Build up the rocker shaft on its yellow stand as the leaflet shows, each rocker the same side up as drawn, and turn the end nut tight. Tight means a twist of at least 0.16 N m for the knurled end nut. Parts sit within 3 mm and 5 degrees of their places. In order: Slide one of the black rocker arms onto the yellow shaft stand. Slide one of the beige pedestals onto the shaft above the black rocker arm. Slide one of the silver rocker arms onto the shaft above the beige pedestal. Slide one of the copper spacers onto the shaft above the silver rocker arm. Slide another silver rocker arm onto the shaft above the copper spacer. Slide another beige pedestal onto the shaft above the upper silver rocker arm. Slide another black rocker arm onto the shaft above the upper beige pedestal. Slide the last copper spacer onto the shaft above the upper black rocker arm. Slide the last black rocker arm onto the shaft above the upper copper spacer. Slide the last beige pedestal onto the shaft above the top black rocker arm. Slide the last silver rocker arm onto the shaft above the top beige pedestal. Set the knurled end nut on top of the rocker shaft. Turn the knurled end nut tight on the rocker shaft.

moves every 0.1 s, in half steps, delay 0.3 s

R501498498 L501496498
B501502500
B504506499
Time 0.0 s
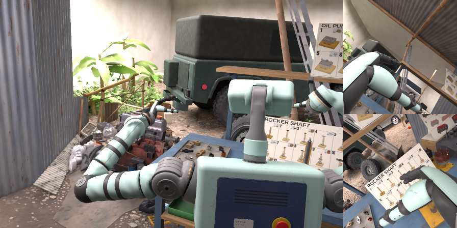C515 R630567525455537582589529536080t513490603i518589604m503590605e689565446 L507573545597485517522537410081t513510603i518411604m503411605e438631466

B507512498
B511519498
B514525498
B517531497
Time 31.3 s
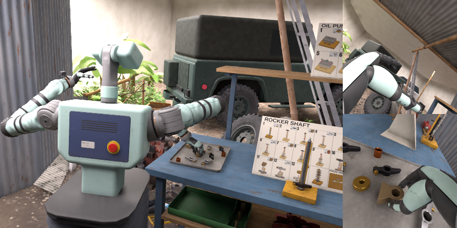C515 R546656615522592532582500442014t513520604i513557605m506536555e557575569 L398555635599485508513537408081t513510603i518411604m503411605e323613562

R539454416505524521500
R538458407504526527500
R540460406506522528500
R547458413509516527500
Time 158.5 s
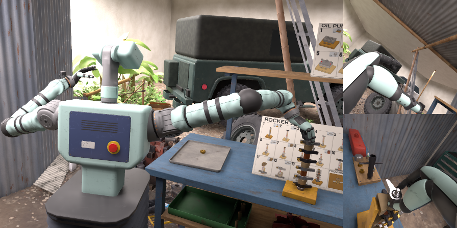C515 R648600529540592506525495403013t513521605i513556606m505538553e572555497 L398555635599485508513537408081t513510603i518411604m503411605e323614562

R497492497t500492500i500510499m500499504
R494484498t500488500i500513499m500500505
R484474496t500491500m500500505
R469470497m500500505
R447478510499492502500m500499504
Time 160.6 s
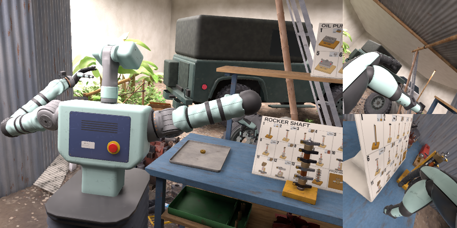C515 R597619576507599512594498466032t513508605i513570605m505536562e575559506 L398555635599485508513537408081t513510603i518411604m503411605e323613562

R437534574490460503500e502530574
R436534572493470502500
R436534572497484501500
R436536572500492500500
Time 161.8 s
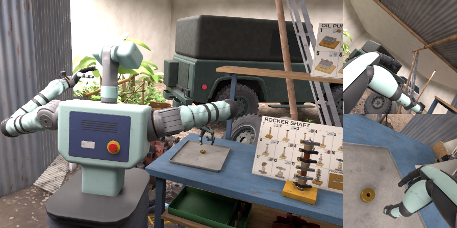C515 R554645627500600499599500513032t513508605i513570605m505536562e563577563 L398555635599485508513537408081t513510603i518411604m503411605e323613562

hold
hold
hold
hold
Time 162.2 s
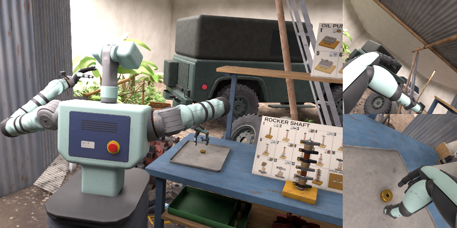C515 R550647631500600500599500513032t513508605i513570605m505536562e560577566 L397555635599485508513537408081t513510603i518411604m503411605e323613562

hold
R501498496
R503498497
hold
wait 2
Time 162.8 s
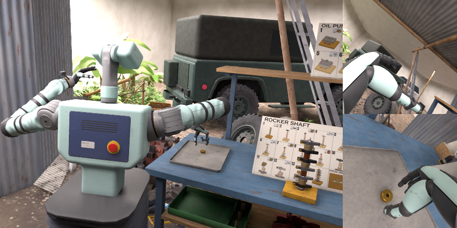C515 R550647631500600500599500514032t513508605i513570605m505536562e561578566 L398555635599485508513537408081t513510603i518411604m503411605e323613562

R505506498t500505500i500495500
R511518498
R513530501i500495500e495514507
R511540500t500504500i500496500e491514512
R505532498t500504500i500495500
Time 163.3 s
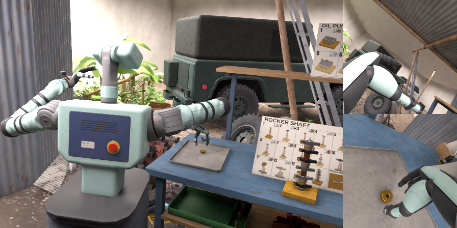C515 R551648631500600500599500514031t513509605i513569605m505536562e561578565 L398555635599485508513537408081t513510603i518411604m503411605e323613562

R501520496t500504500
R501508498t499504500i499496500
Rt499504500i499496500
Rt500504500i500496500
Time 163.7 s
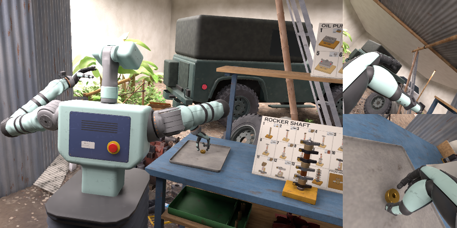C515 R553656631500600500599500514022t513515605i513563605m505536562e560581567 L398555635599485508513537408081t513510603i518411604m503411605e323613562

Rt500505500i500496500
Rt500505500i500501500
Rt500504499i500496499
Rt501509498i502490498m500500498
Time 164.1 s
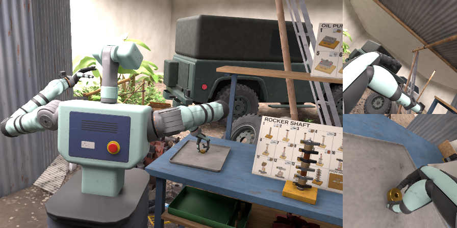C515 R553658631500600500599500514016t513519605i513558605m505536562e560582567 L398555635599485508513537408081t513510603i518411604m503411605e323613562

Rt501514496i502483496m500500497
Rt501515495i502484495
Rt501517495i502483495m500500497
Rm500500497
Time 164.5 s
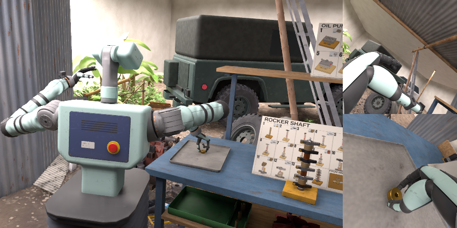C515 R553658631500600500599500514013t513521605i513558605m505536561e560582567 L398555635599485508513537408081t513510603i518411604m503411605e323613562

R499490497
R501482496m500500497
R505468491
R513456484500502500500
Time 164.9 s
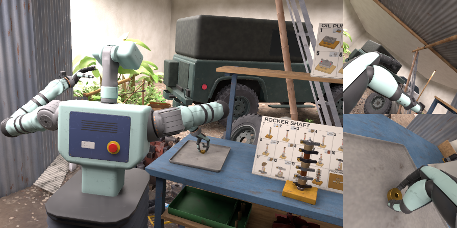C515 R553657631500600500599500514013t512521604i512556605m506536558e560582567 L398555635599485508513537408081t513510603i518411604m503411605e323613562

R532450463500504500500m500500498
R550444442500506500500
R559446431500508500500
R562450428500508500500t502517495m500501499
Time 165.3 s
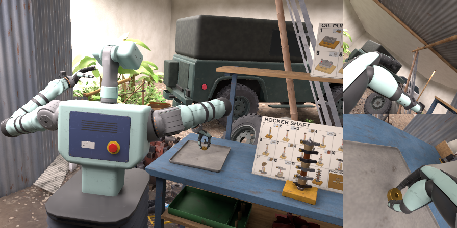C515 R555650629500600500599500513013t512521604i512556605m506536555e562578564 L398555635599485508513537408081t513510603i518411604m503411605e323613562

R562452428498508499500
R560450427498508499500
R560450427497508501500
R560450427497508501500
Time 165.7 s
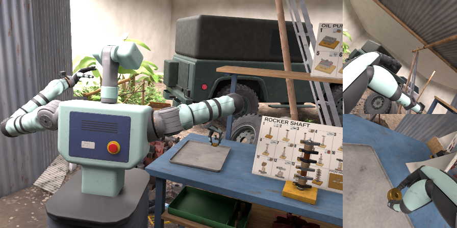C515 R569639614500600501600500507013t512521604i512556605m506537553e571569549 L398555635599485508513537408081t513510603i518411604m503411605e323614562

R562450428500508500500
R562452428500508500500
R560452427498506499500
R560450429498506499500
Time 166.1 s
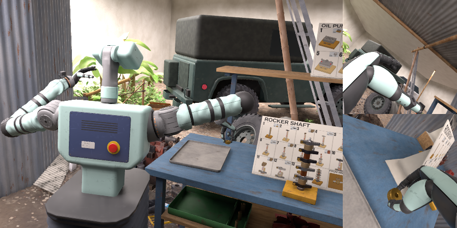C515 R582629598500600500600500502013t512521604i512557605m506537553e576563530 L398555635599485508513537408081t513510603i518411604m503411605e323614562

R560450429500508500500
R560452427500508500500
R560450427499508497500
R560452427498508499500
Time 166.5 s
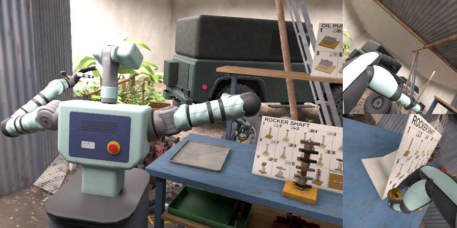C515 R596618582499600500600501496013t512521604i512557605m506537553e576561511 L398555635599485508513537408081t513510603i518411604m503411605e323614562

R562454429500508500500
R563454430501508498500
R563456430498508499500e490504466
R566458429498508499500e491504473
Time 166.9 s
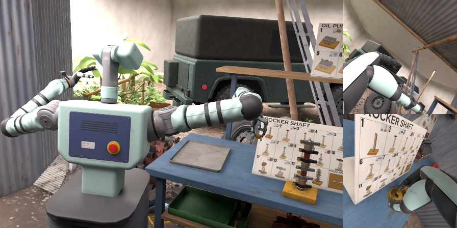C515 R610608566499600500600501490013t512521604i512557605m506537553e573560495 L398555635599485508513537408081t513510603i518411604m503411605e323614562

R568462430501508498500e492502477
R570464430501508498500e493502484
R572464431498508499500e498500495
R570468435498506499500e501500503
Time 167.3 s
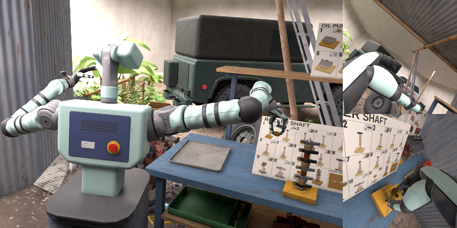C515 R625599550499600500599501484013t512521604i512557605m506537553e570560487 L398555635599485508513537408081t513510603i518411604m503411605e323614562

R564472441499506497500
R554476450499506497500
R537482465
R521488478501502498500
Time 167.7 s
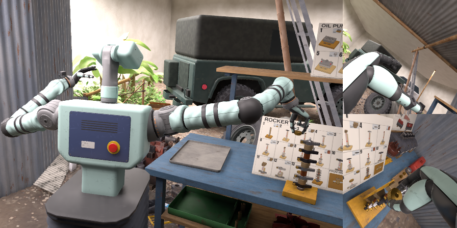C515 R641592536499600500598501479013t512521604i512557605m506537553e569561485 L398555635599485508513537408081t513510603i518411604m503411605e323614562

R508492490
R501494498
R498496499499500497500
hold
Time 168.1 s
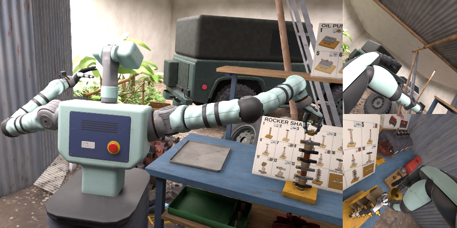C515 R649589529499600500597501477013t512521604i512557605m506537553e570560487 L398555635599485508513537408081t513510603i518411604m503411605e323614562

hold
R498496499
hold
R498498499
R496504499499500497500t503516496
R496510499497500497500
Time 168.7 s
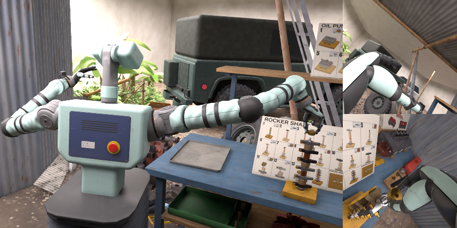C515 R649589529500600500597500477013t512521604i512557605m506537553e570560487 L398555635599485508513537408081t513510603i518411604m503411605e323614562

R496514499
R498514499499500497500
R499510497
R499506497
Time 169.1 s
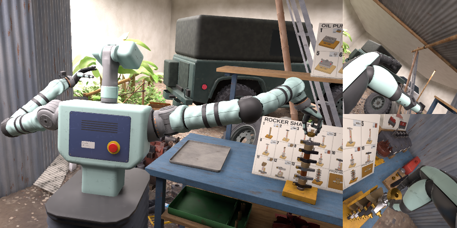C515 R649592529501600498597498477013t513521604i512556605m506537553e570560486 L398555635599485508513537408081t513510603i518411604m503411605e323614562

hold
hold
hold
R498498499t500509498i501492498
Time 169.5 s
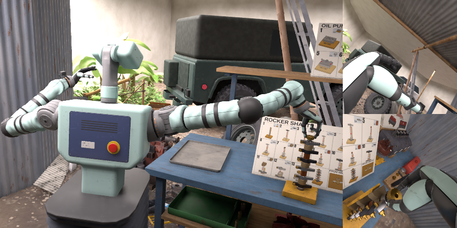C515 R649594529502600498597497477013t513521604i512556605m506537553e570561486 L398555635599485508513537408081t513510603i518411604m503411605e323614562

Rt501500500i500500501
Rt500499500i500501500
Rt500498500i500501500
Rt500498500i500501499
R499498497t500497500i500502500
Rt500492500i500509500m500499503
Rt500490500i501512500m500500505
Rm500500505
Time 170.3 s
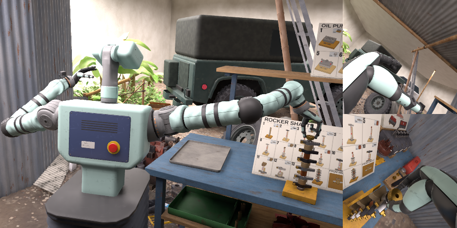C515 R649595529502600498597497477017t513518605i512559605m506537553e570561486 L398555635599485508513537408081t513510603i518411604m503411605e323614562

Rm500500505
Ri500501500m500500504
Rm500500504
R497496497503500503500
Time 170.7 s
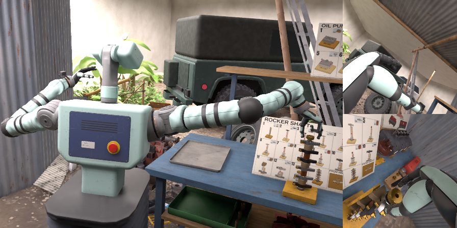C515 R649595529502600498597497477032t513509605i513570605m506537558e570561485 L398555635599485508513537408081t513510603i518411604m503411605e323614562

R497494497504500506500
hold
hold
hold
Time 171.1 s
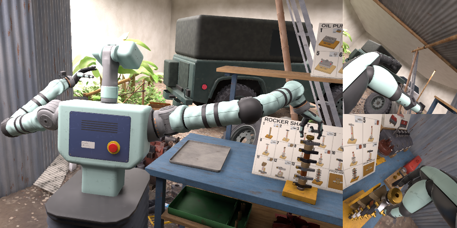C515 R649595529501600499597499477033t513508605i513570605m506537562e570561485 L398555635599485508513537408081t513510603i518411604m503411605e323614562

hold
hold
R494496498
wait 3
R487498499e498508493
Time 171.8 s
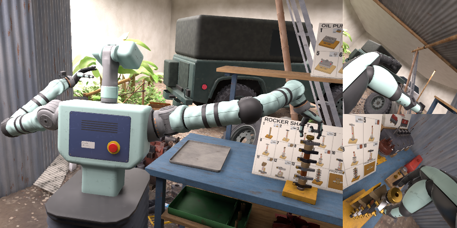C515 R648594529500600500597500477033t513508605i513570605m506537562e570561486 L398555635599485508513537408081t513510603i518411604m503411605e323614562

R474498501
R475496492
R480496484
R480498484
R476496489i500496500
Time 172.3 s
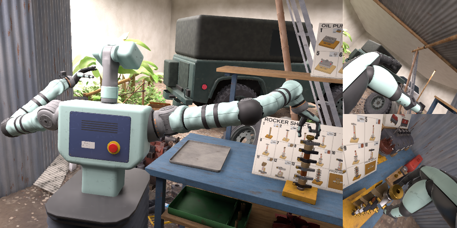C515 R646595529500600500597500477033t513508605i513571605m506537562e569562484 L398555635599485508513537408081t513510603i518411604m503411605e323614562

R475496499i500496500
R476496508i501495500
R481496516
R485496522i502494501
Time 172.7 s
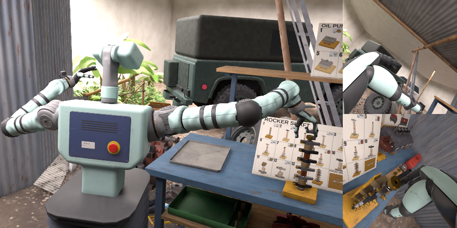C515 R642595527500600500597500477035t513508605i512573605m506537562e566561479 L398555635599485508513537408081t513510603i518411604m503411605e323614562

R494496528
R503498531i503497501
R513500527i503502500
R521500517i502505500
